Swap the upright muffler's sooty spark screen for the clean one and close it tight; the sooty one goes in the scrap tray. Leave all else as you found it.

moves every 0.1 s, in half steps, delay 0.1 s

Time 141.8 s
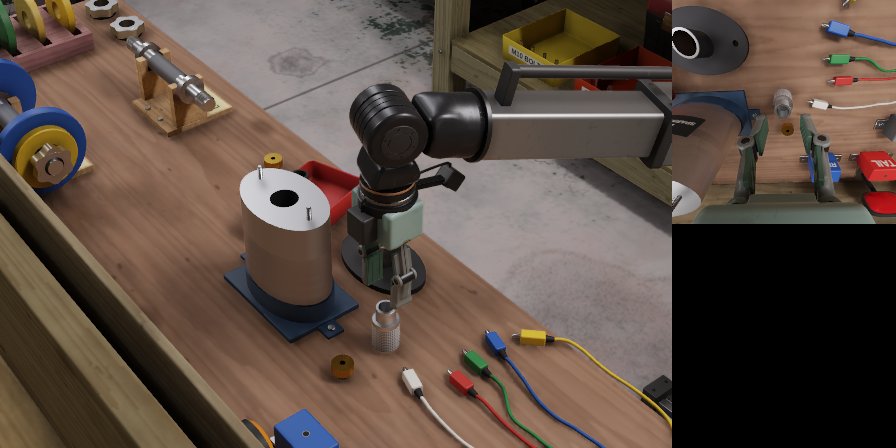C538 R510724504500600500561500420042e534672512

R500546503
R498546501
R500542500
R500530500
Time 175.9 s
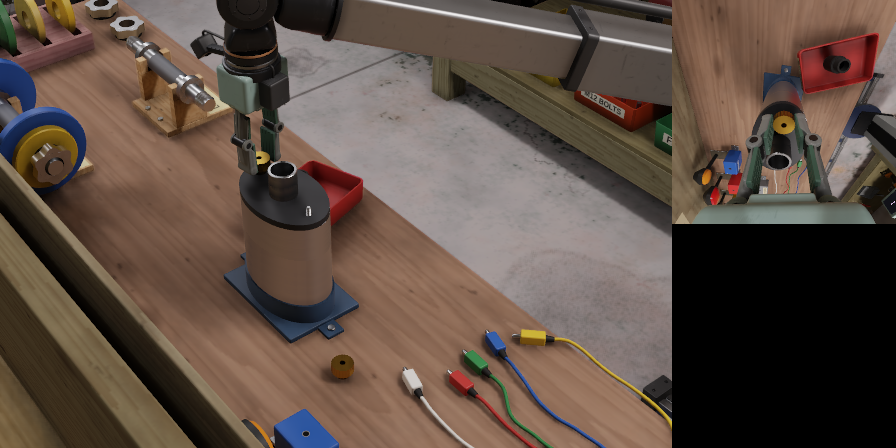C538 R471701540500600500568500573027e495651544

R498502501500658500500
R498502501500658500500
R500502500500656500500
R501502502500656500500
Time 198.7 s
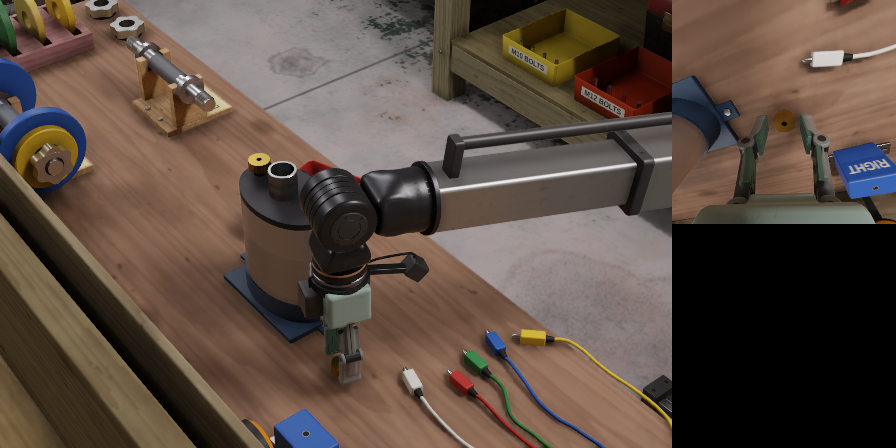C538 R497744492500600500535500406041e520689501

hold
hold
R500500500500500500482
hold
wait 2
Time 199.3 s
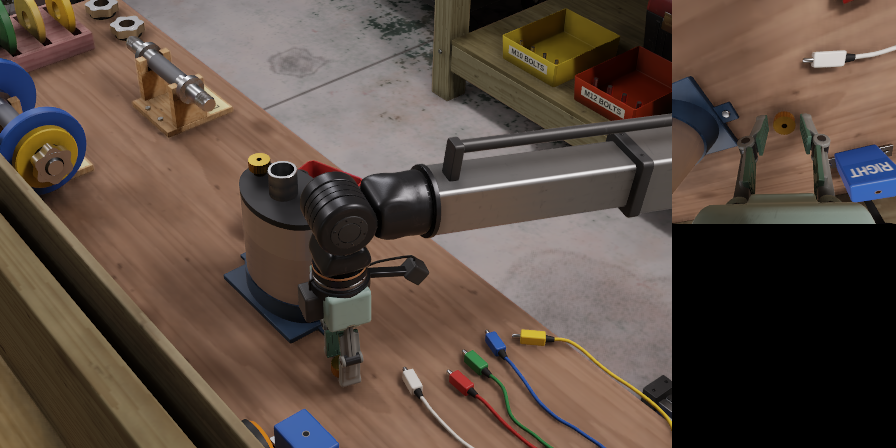C538 R497744492500600500535500406041e520690501

hold
hold
R500490500500496500500
R500474500500488500500
R500450500500468500500
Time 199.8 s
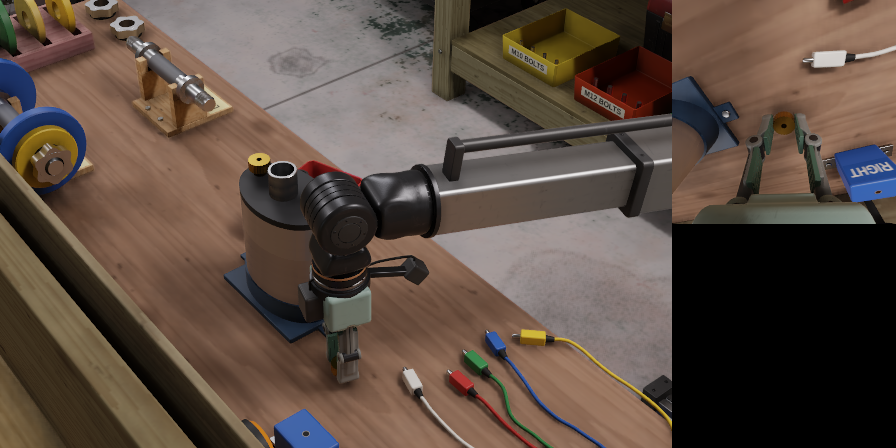C538 R497744492500600500535500406027e520690501

R500428503500442500500
R497414505500416500500
R495408510500396500500
R496408514500384500500
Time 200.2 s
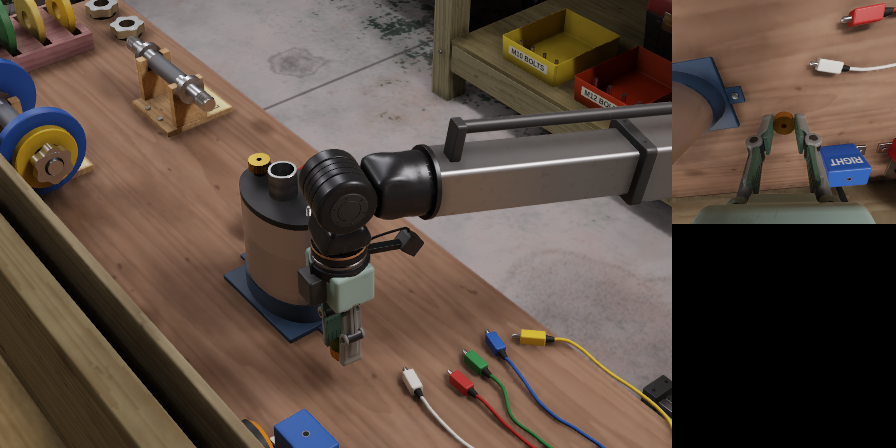C538 R497735493500600500557500418027e520682501

R496412517500378500500
R494416521500376500500
R491420523500376500500
R489424528500374500500
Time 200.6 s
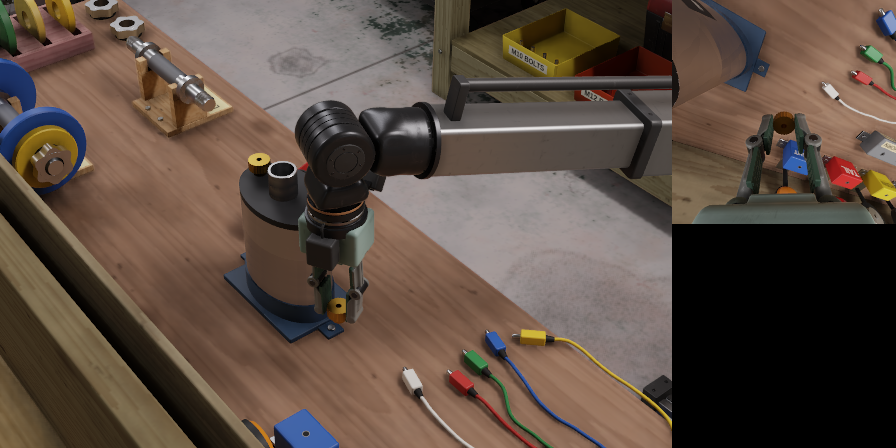C538 R496721495500600500594500466027e519669503

R489426530500374500500
R487428534500374500500
R486430539500376500500
R482434547500376500500
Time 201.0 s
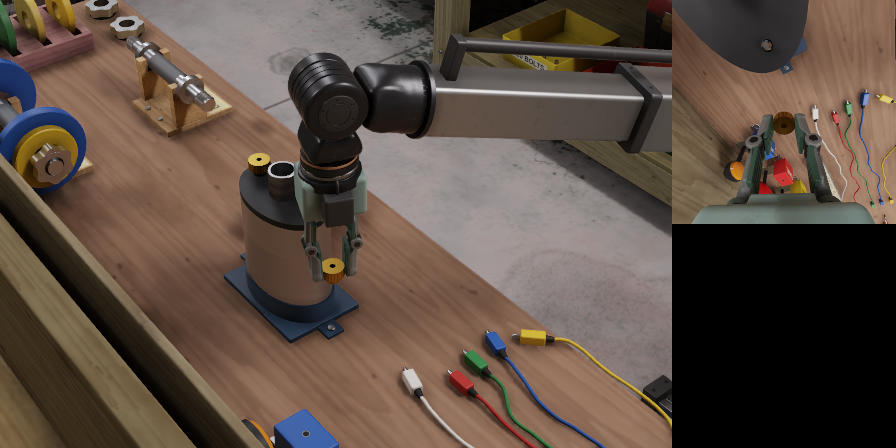C538 R494709500500600500595500532027e517659507

R480436554500374500500
R478442561500378500500
R473450567500382500500
R475464569500396500500
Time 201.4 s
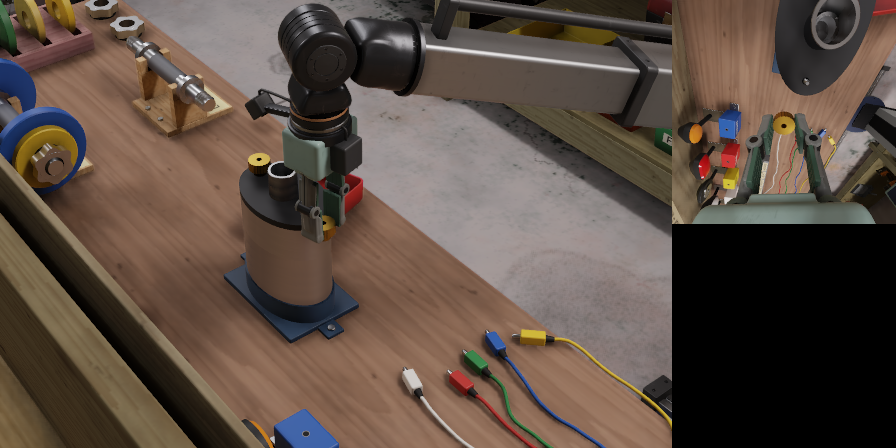C538 R492701506500600500562500579027e515650514

R476482565500416500500
R482502550500438500500
R487518532500460500500
R495522515
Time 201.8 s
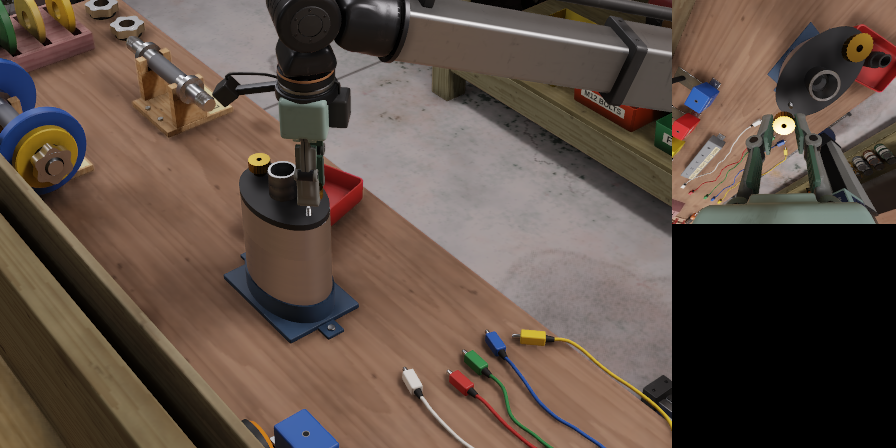C538 R488695517500600500509500600027e511646523

R498518504501490502500
hold
hold
R500500500
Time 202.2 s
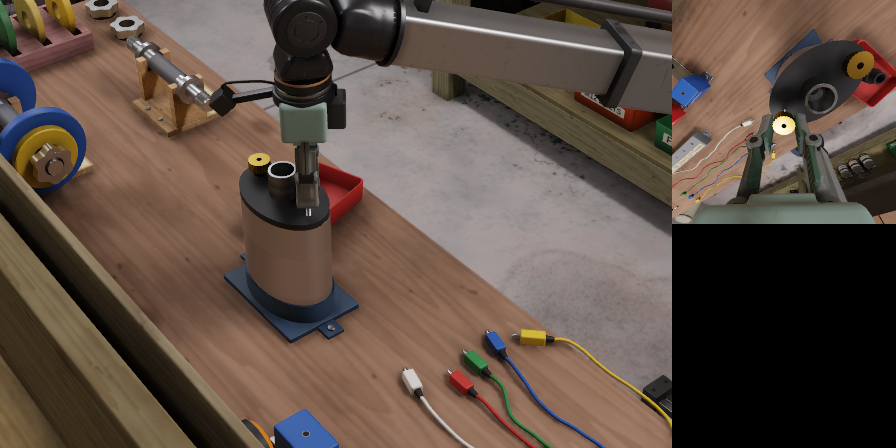C538 R487698519500600500500500600027e511649525

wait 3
R500502500
R500506500
R500510500
R498512501
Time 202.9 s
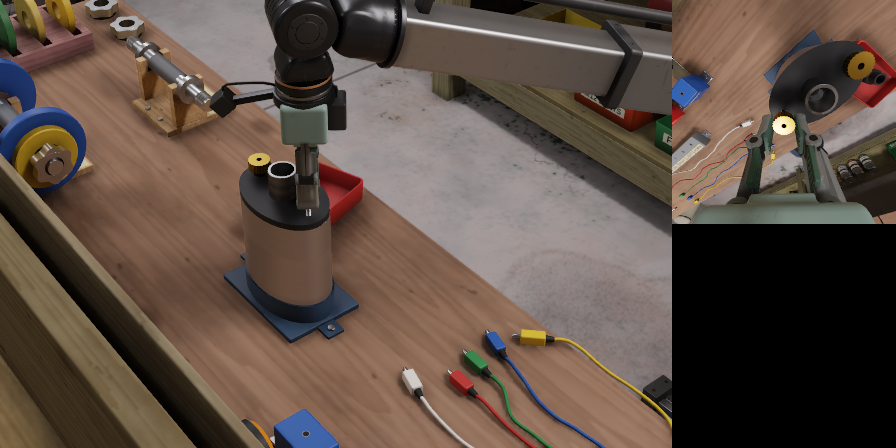C538 R487699519500600500499500600027e511649525

R500512500
R500514500
R500512500
hold
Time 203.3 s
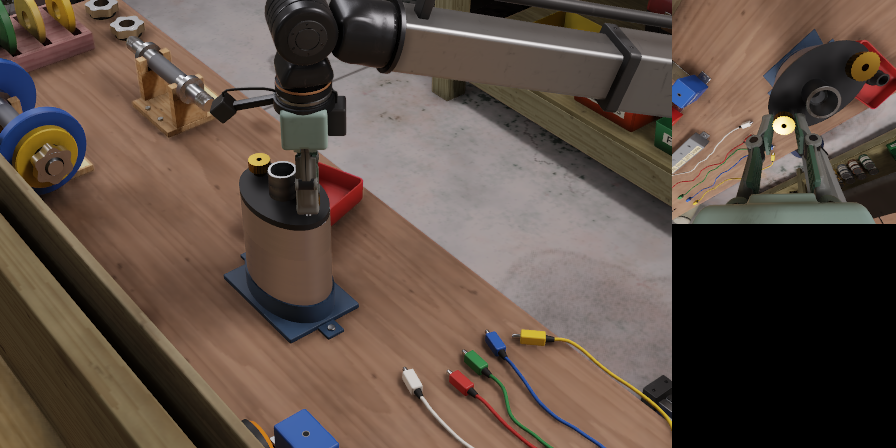C538 R487701519500600500499500600027e511651525

hold
hold
R500502500500546500500
R500502500500592500500
R500502500499632498500
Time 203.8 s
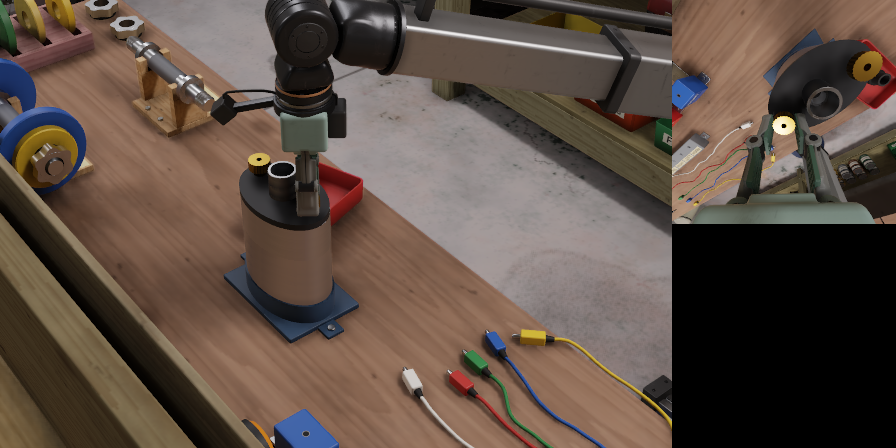C538 R487701519500600500503500600027e511651525

R500502500499648498500
R500502500500654500500
R500502500500656500500
R500502500500656500500
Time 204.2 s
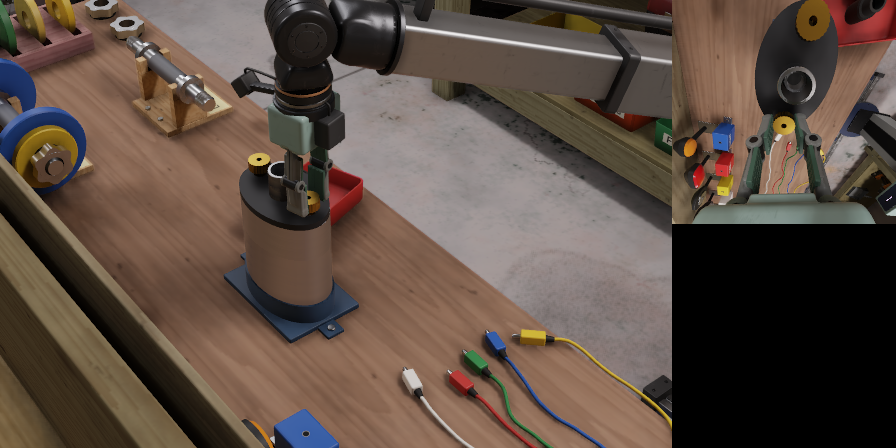C538 R487701519500600500568500573027e511651525

R500502500500656500500
R500502500500658500500
R500502500500658500500
R500502500500658500500
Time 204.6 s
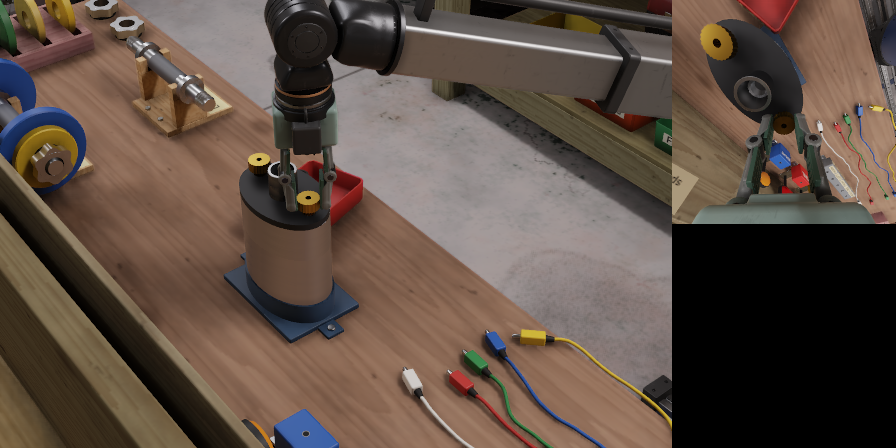C538 R487701519500600500600500509027e511651525

R500502500500658500500
R500502500500658500500
R500502500500658500500
R500502500500658500500
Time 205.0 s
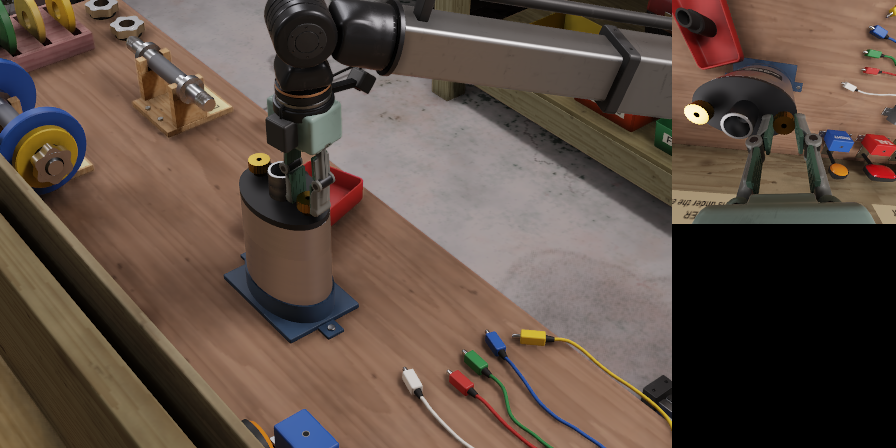C538 R487701519500600500566500425027e511652525

R500502500500656500500
R500502500500656500500
R500502500500658500500
R500502500500658500500
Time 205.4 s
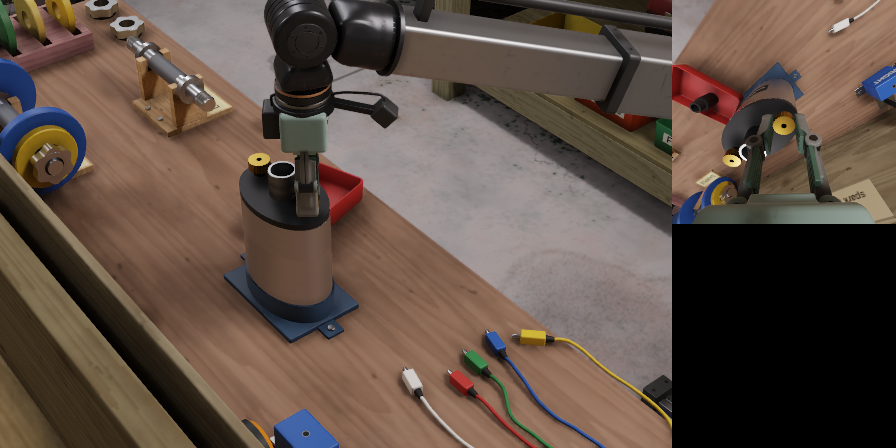C538 R487701519500600500489500401027e510652525

R500502500500658500500
R500502500500658500500
R500502500500658500500
R500504500500658500500
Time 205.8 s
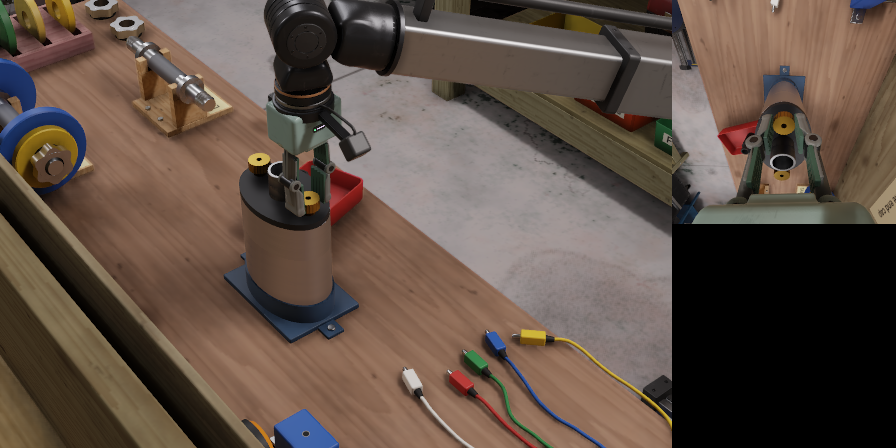C538 R487701519500600500419500442027e510652525

R500504500500658500500
R500504500500656500500
R500504500500656500500
R500504500500658500500
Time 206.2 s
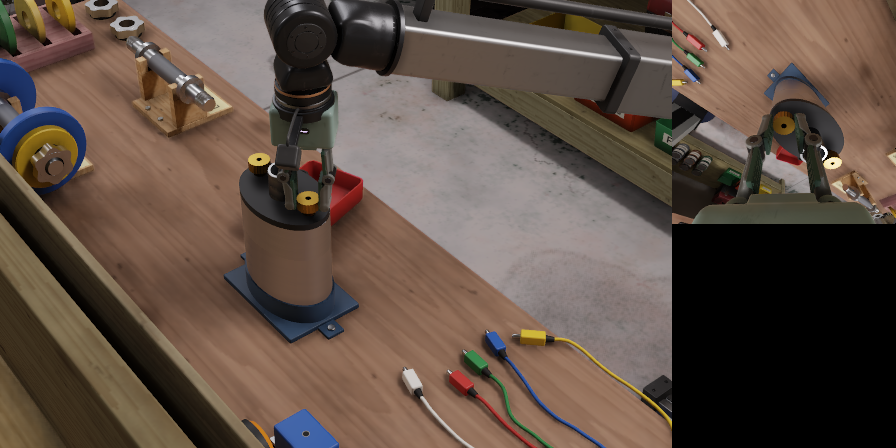C538 R487701519500600500401500511027e510652525

R500504500500650500500
R500504500500612500500
R500504500500566500500
hold
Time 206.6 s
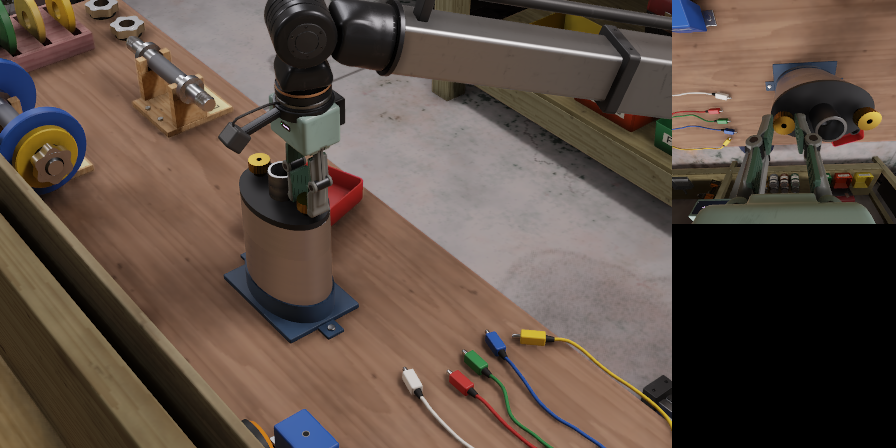C538 R487702519500600500446500584027e511652525

hold
hold
hold
R500500500
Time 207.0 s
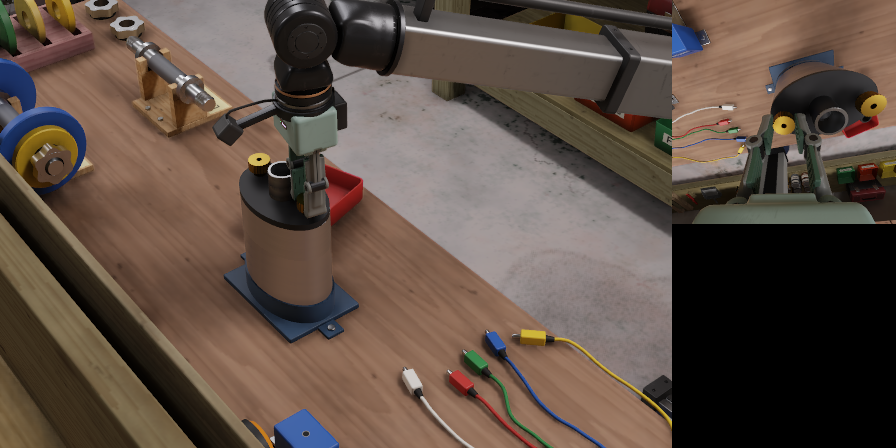C538 R487702519500600500457500590027e511652525

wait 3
R500500500500500500510
R500502500500500500505
hold
hold
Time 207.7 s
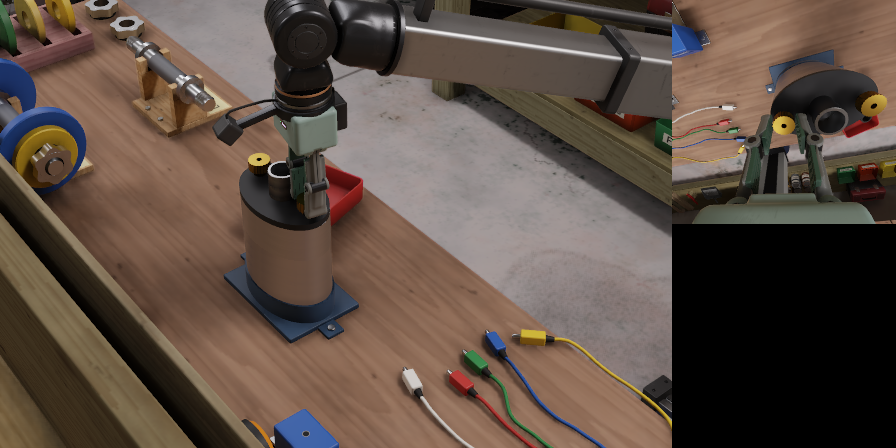C538 R487702519500600500457500590030e511652525

R500502500500496500500
R500502500500462500500
R500500500500416500500
R500500500500378500500
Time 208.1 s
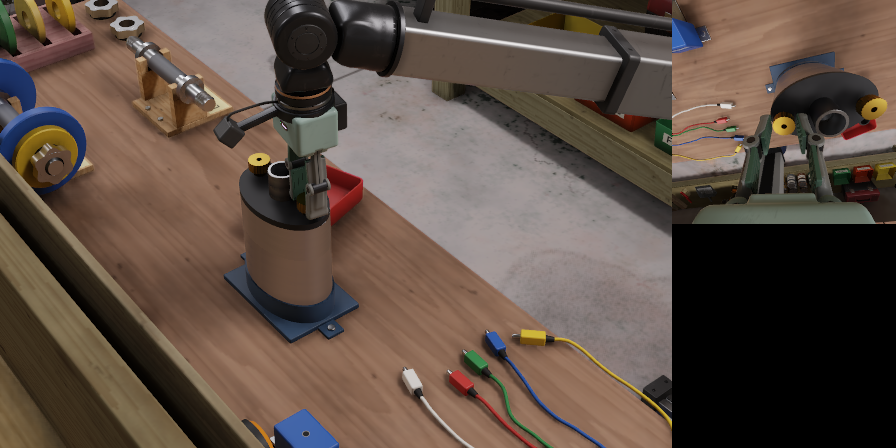C538 R487702519500600500450500586032e511652525

R500500500500356500500
R500500500500348500500
R500500500500344500500
R500500500500342500500
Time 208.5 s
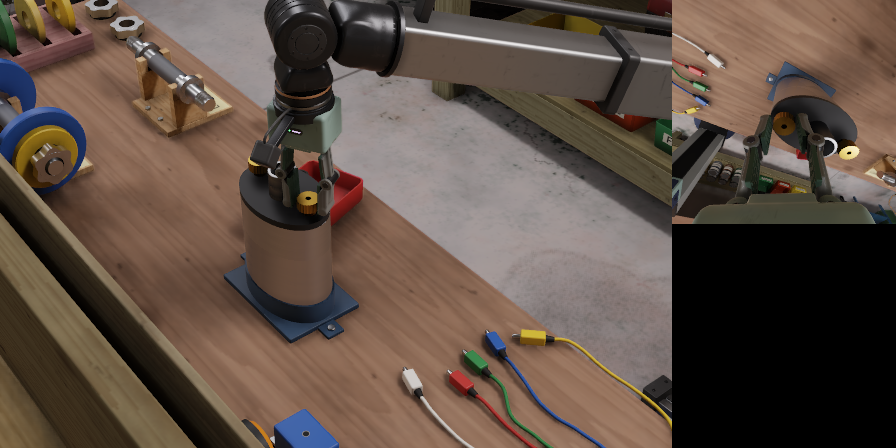C538 R487702519500600500405500530032e511652525

R500500500500342500500
R500500500500342500500
R500500500500342500500
R500500500500342500500
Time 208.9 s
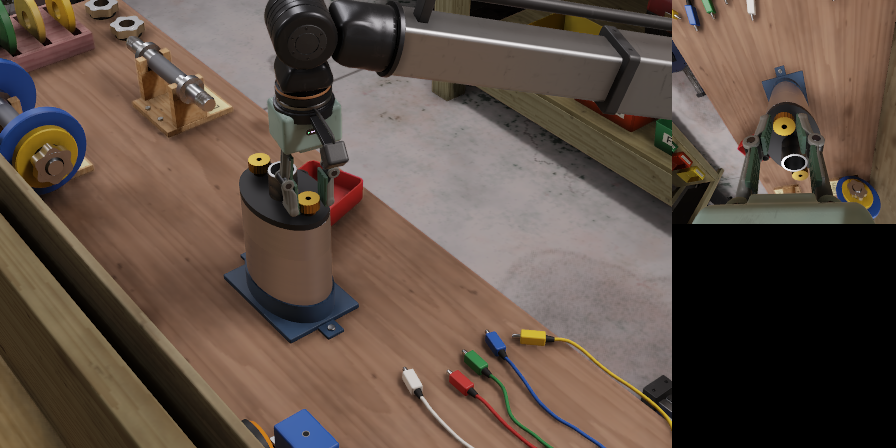C538 R487702519500600500414500449032e511652525

R500500500500344500500
R500500500500344500500
R500500500500344500500
R500500500500342500500
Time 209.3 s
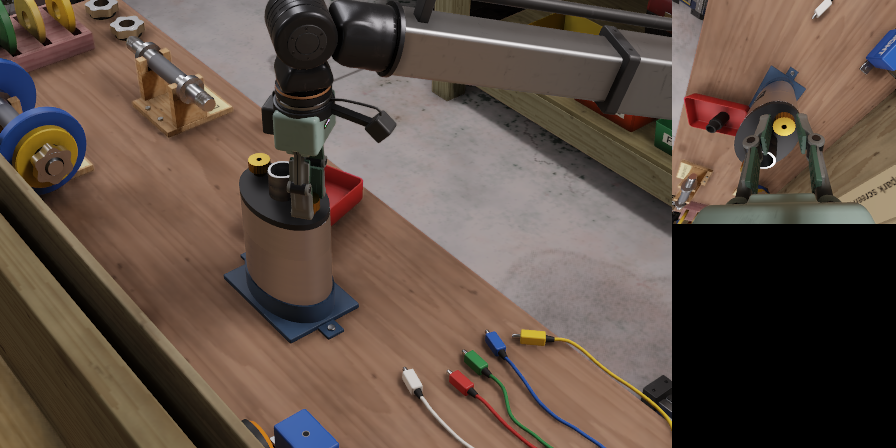C538 R487702519500600500480500402032e511652525

R500498500500342500500
R500498500500342500500
R500498500500342500500
R500500500500342500500
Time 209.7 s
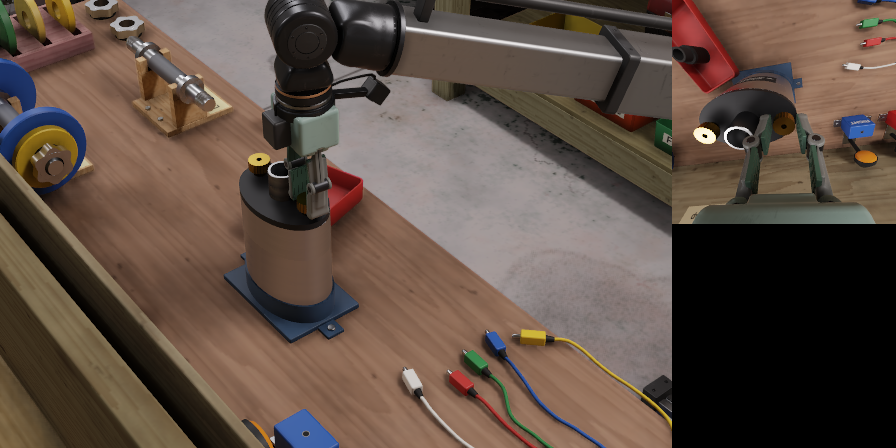C538 R487702519500600500559500419032e511652525

R500500500500342500500
R500500500500344500500
R500500500500344500500
R500500500500344500500
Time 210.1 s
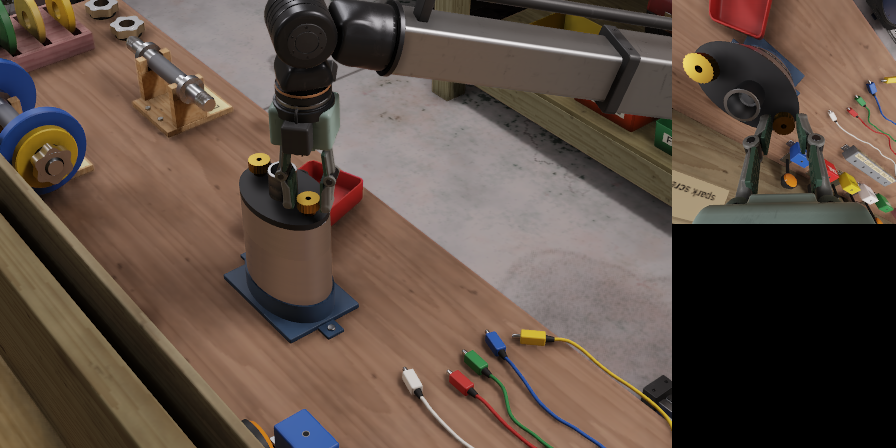C538 R487702519500600500599500490032e511652525

R500500500500342500500
R500500500500342500500
R500500500500342500500
R500500500500342500500
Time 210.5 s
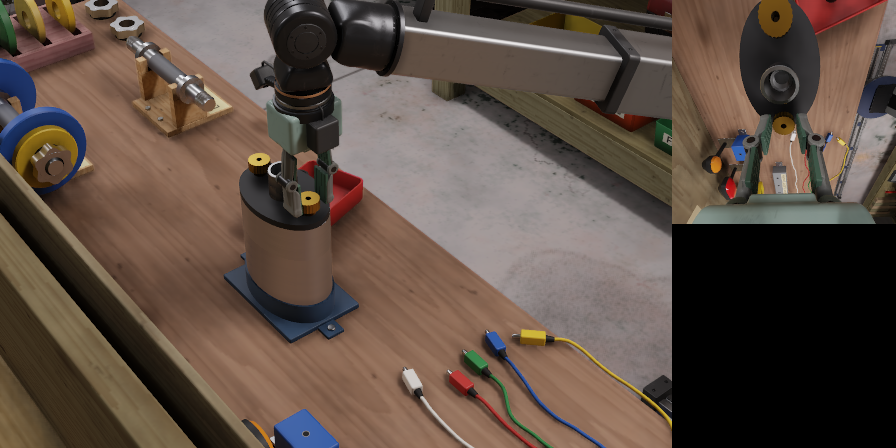C538 R487702519500600500581500559032e511652525

R500500500500346500500
R500500500500380500500
R500500500500426500500
hold
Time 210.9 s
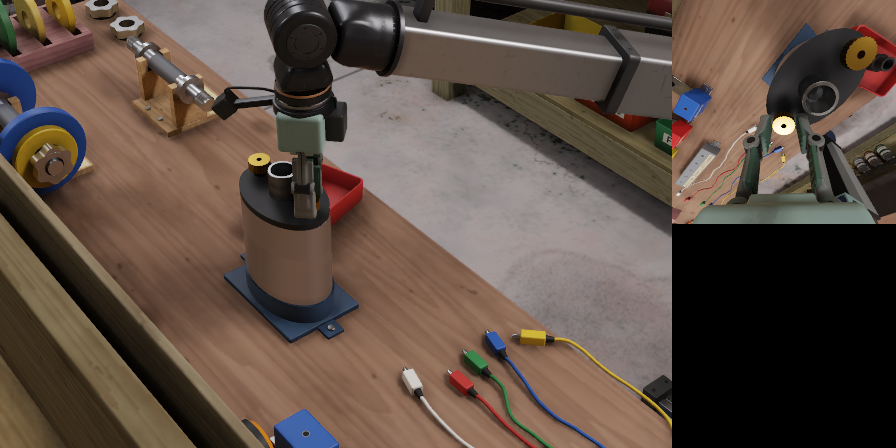C538 R487702519500600500508500600032e511652525

hold
hold
hold
R500500500500500500491
hold
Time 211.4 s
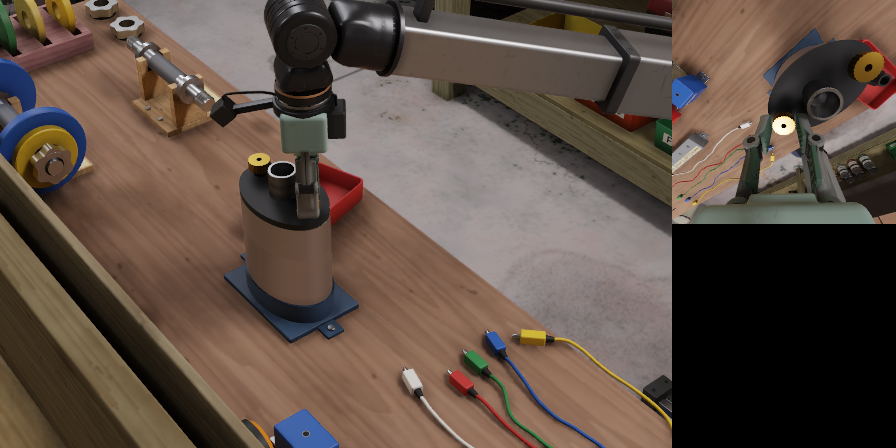C538 R487702519500600500499500600032e511652525

hold
hold
R500500500500502500500
R500500500500538500500
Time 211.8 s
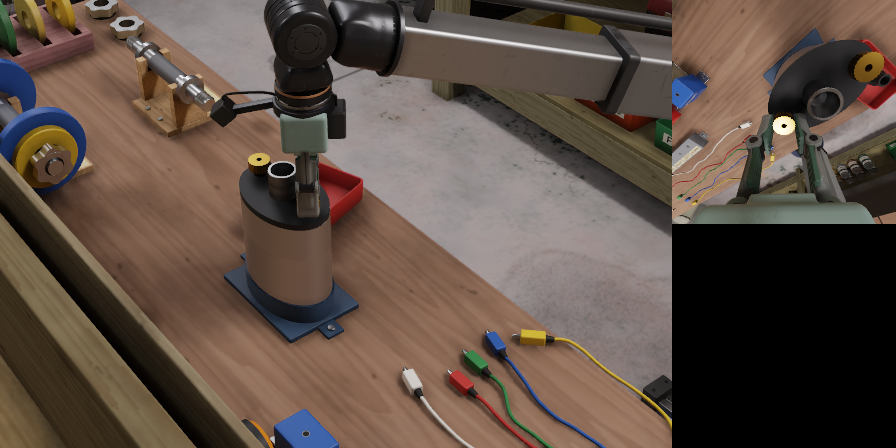C538 R487702519500600500499500600027e511652524

R500500500500582500500
R500500500500622500500
R500500500500644500500
R500500500500654500500
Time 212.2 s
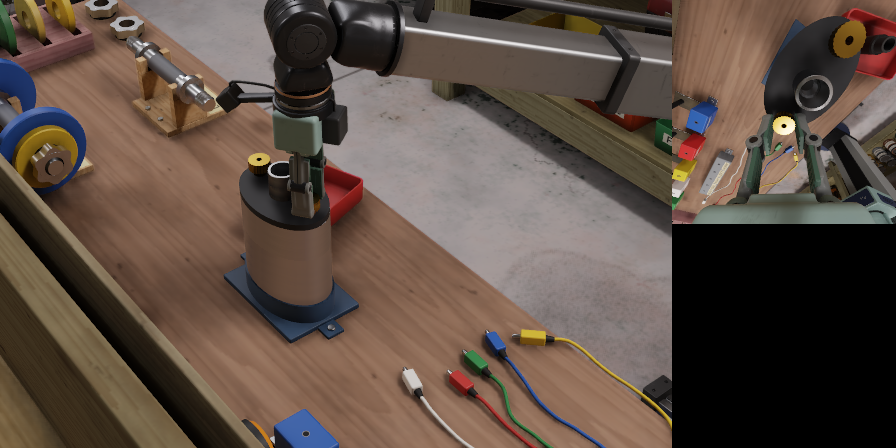C538 R487702519500600500539500592027e511652525

R500500500500656500500
R500500500500658500500
R500500500500658500500
R500500500500658500500
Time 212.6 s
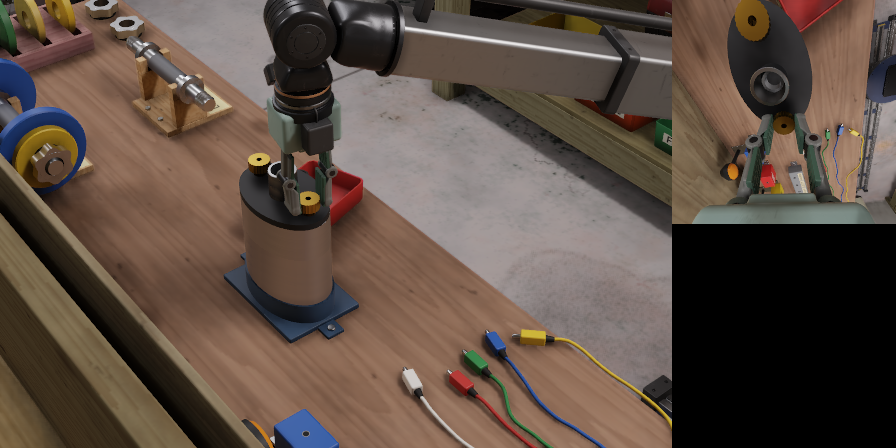C538 R487702519500600500594500533027e510652525

R500500500500656500500
R500500500500656500500
R500500500500658500500
R501500502500658500500
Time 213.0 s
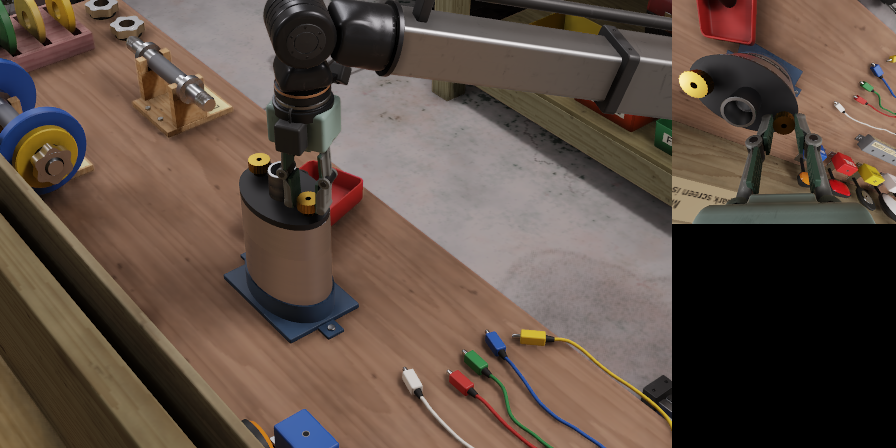C538 R487702519500600500593500462027e510652525

R501500502500658500500
R501500502500658500500
R500500500500658500500
R500500500502658499500
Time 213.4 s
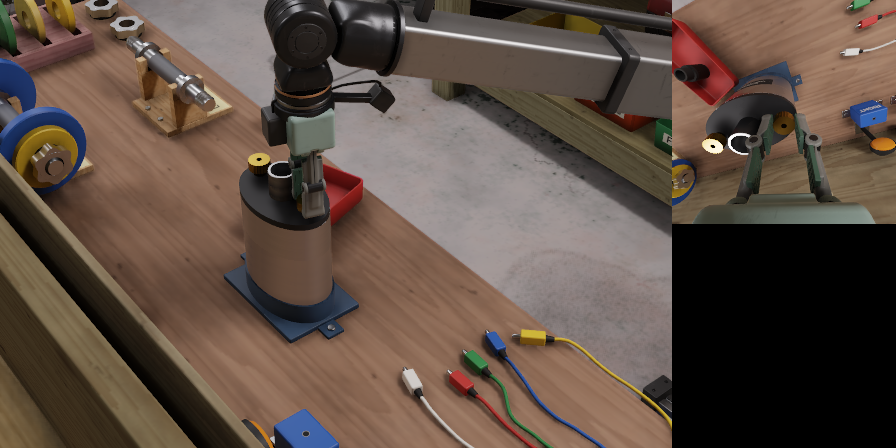C538 R487702519500600500524500403027e511652525

R500500500502658499500
R500500500502656499500
R500500500500656500500
R500500500500658500500
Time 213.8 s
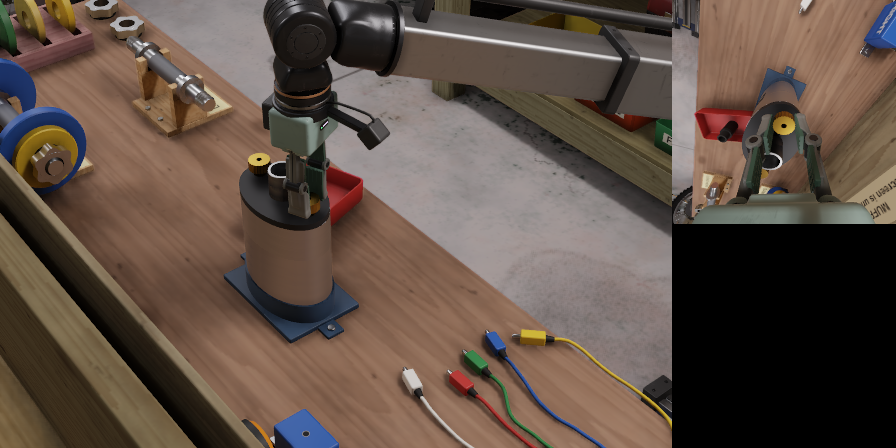C538 R487702519500600500444500417027e510652525

R500500500500658500500
R500500500500658500500
R500500500500658500500
R500500500500658500500
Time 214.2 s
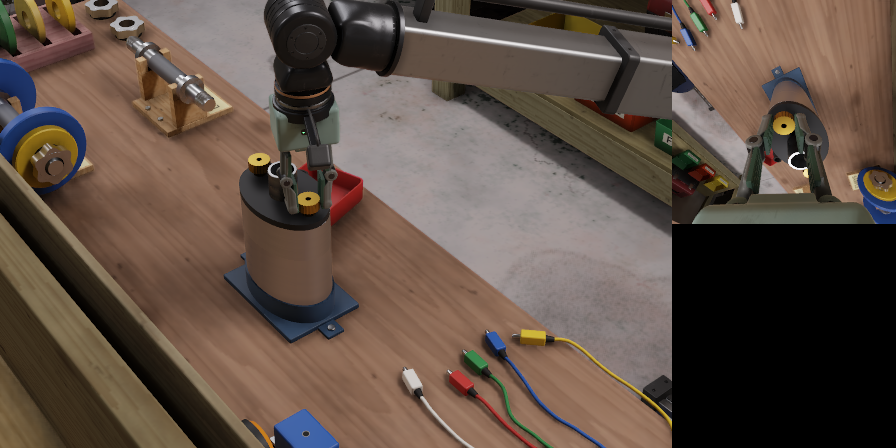C538 R487702519500600500401500486027e510652525

R500500500500658500500
R500500500500656500500
R500500500500654500500
R500500500500620500500
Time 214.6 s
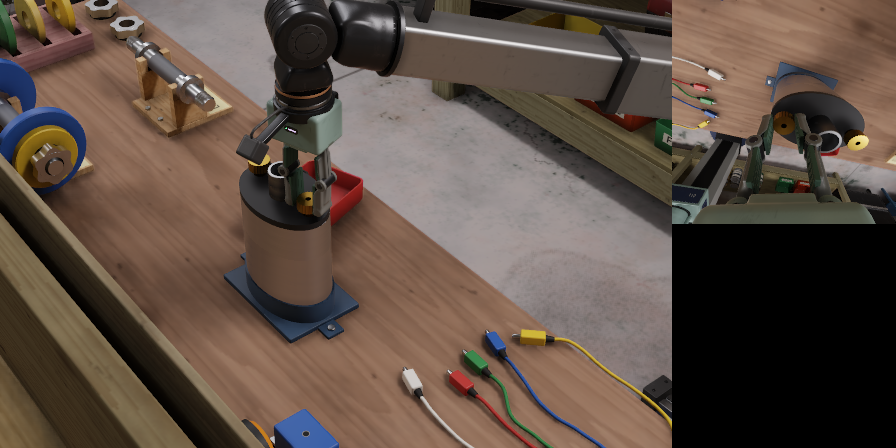C538 R487702519500600500423500564027e511652525

R500500500500574500500
hold
hold
R500500500500504500500
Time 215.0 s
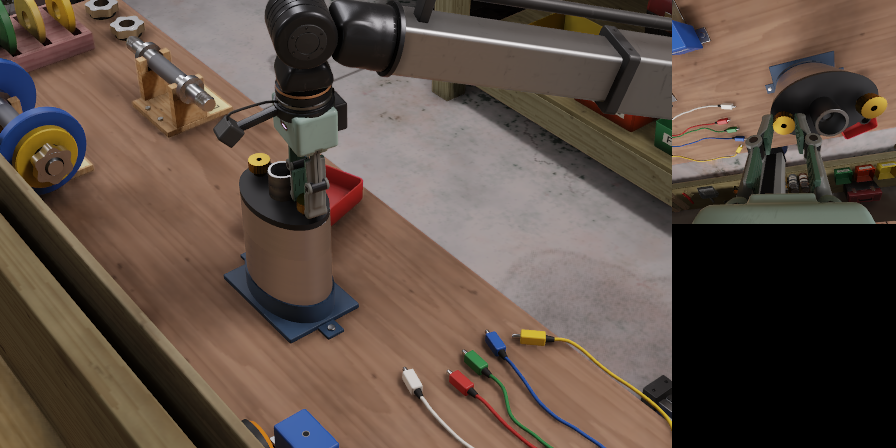C538 R487702519500600500455500589027e511652525

hold
hold
R500500500500500500510
R500500500500500500504
hold
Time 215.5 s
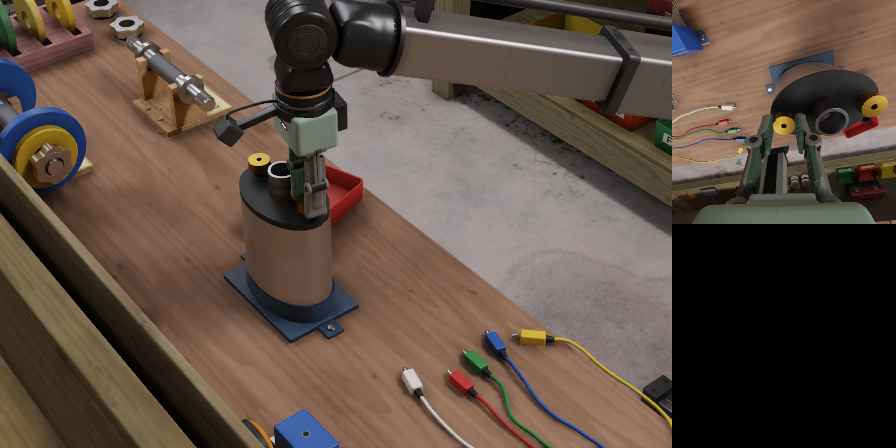C538 R487702519500600500457500590027e511652525

hold
R500500500500498500500
R500500500500462500500
R500500500500418500500
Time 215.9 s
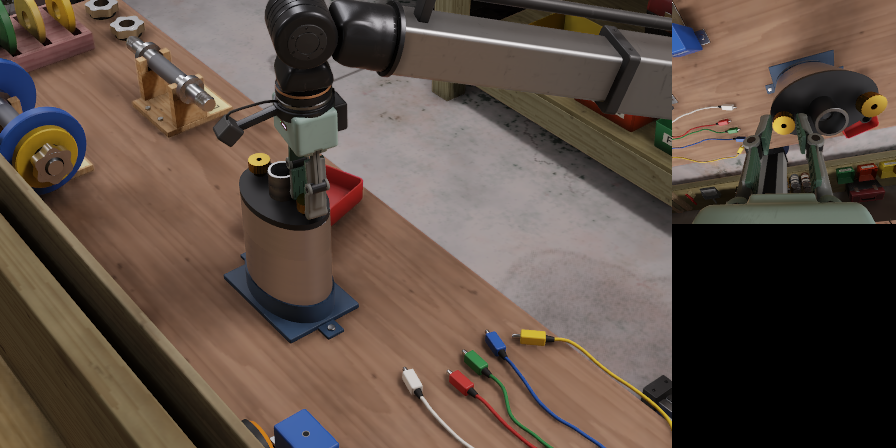C538 R487702519500600500457500590031e511652525

R500500500500378500500
R500500500500356500500
R500500500500348500500
R500500500500344500500
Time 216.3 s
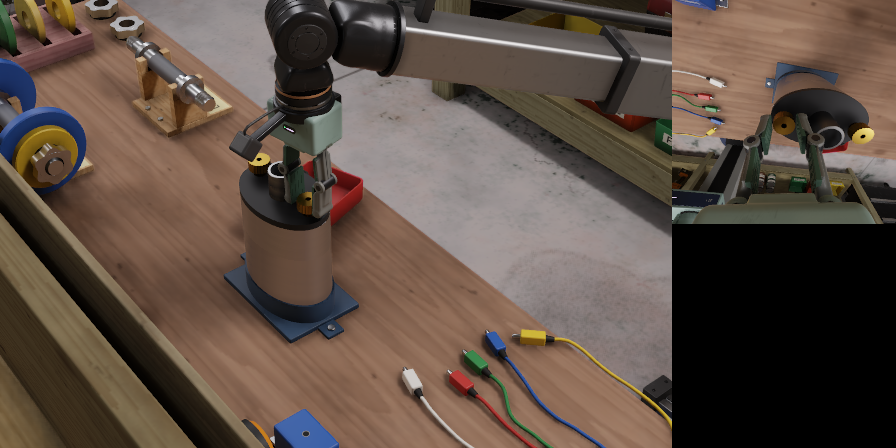C538 R487702519500600500418500557031e511652525

R500500500500342500500
R500500500500342500500
R500500500500342500500
R500500500500342500500
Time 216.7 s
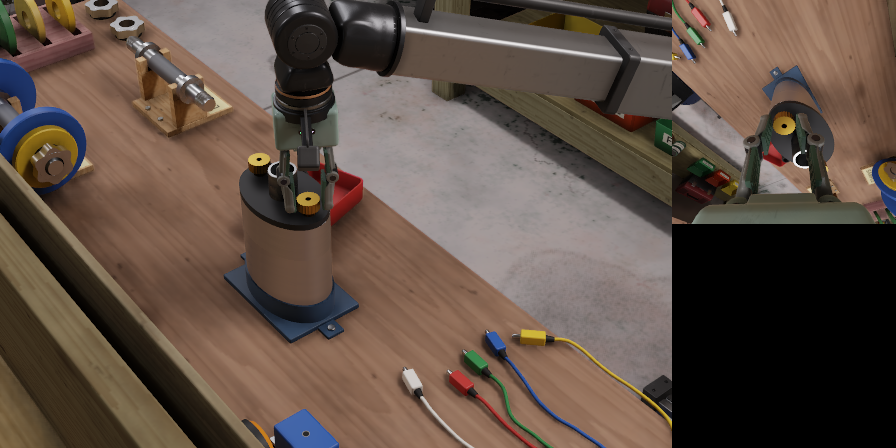C538 R487702519500600500401500488031e511652525

R500500500500342500500
R500500500500344500500
R500500500500344500500
R500500500500344500500
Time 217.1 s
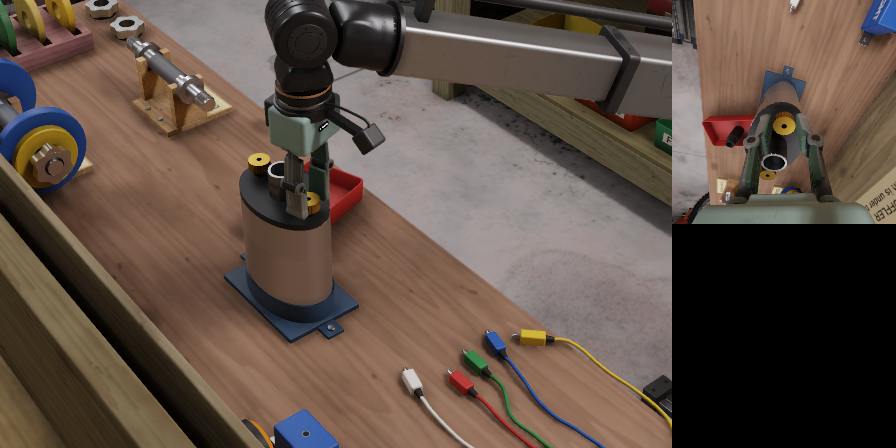C538 R487702519500600500451500413031e511652525

R500500500500342500500
R500500500500342500500
R500500500500342500500
R500500500500342500500
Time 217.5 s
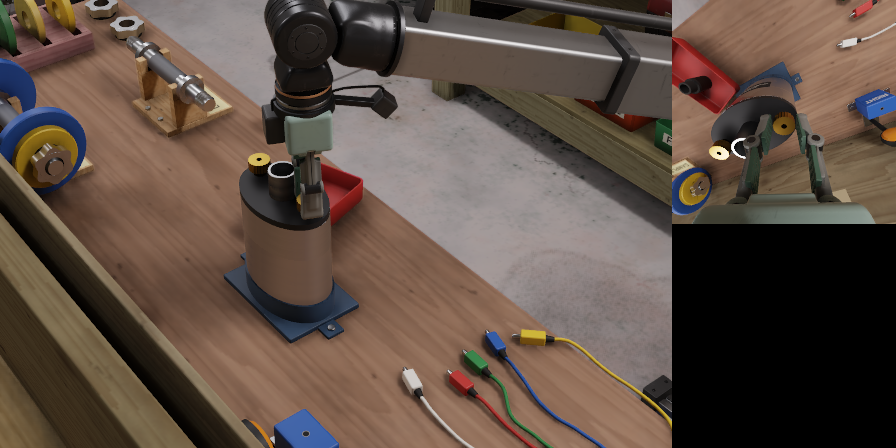C538 R487702519500600500532500405031e511652525

R500500500500342500500
R500500500500342500500
R500500500500344500500
R500500500500344500500
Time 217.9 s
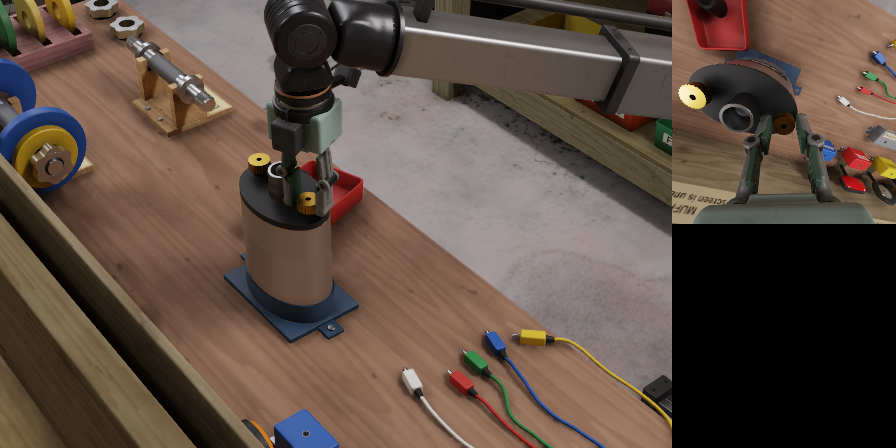C538 R487702519500600500592500460031e510652525

R500500500500344500500
R500502500500342500500
R500500500500342500500
R500500500498342501500
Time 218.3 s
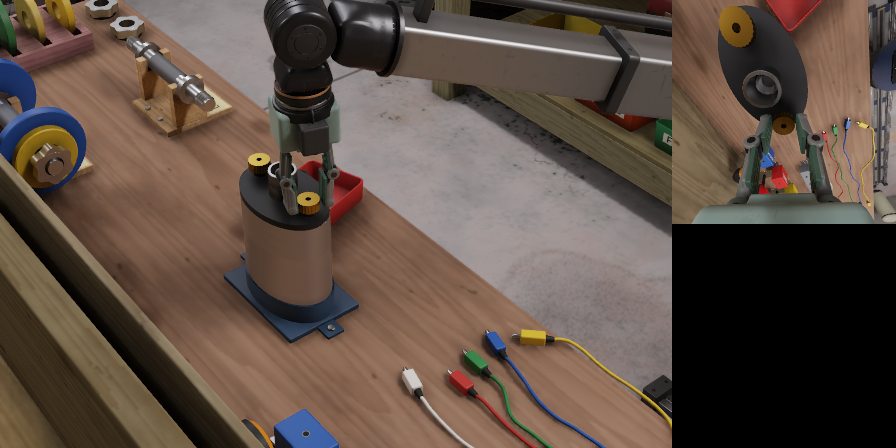C538 R487702519500600500591500541031e510652525

R500500500498342501500
R500500500500346500500
R500500500500380500500
R500500500500426500500
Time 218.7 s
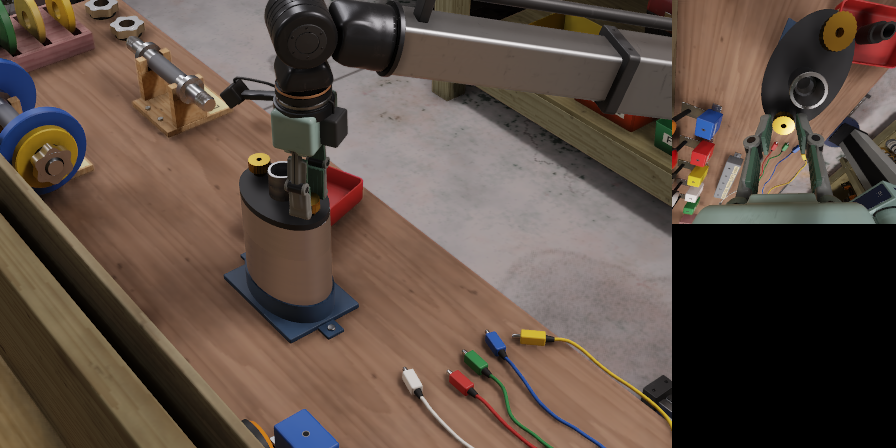C538 R487702519500600500531500595031e511652525

hold
hold
hold
hold
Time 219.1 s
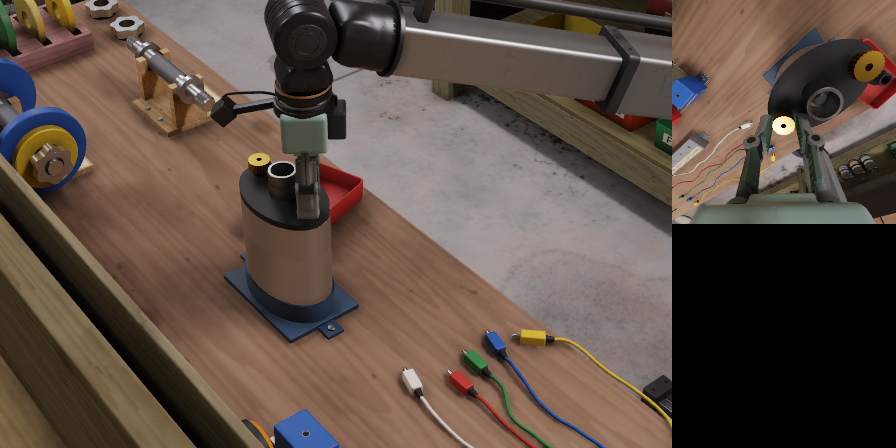C538 R487702519500600500500500600031e511652525

R500500500500500500492
hold
hold
hold
R498500501500502500500
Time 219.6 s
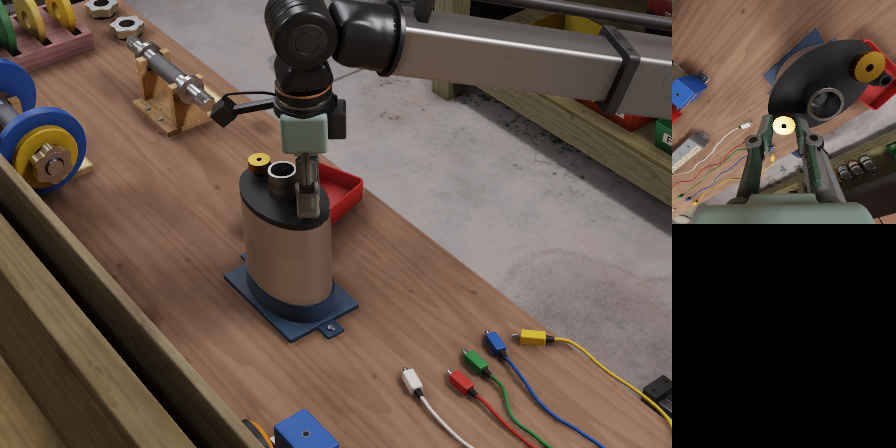C538 R487702519500600500499500600028e511652525

R500500500500538500500
R500500500500582500500
R500500500500624500500
R500500500500644500500
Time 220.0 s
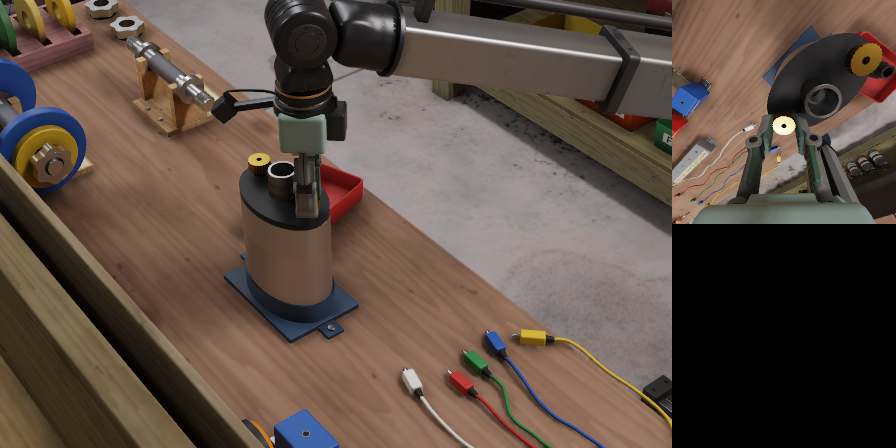C538 R487702519500600500514500599028e511652525

R498500501500652500500
R498500501500656500500
R498500501500658500500
R498502501500658500500
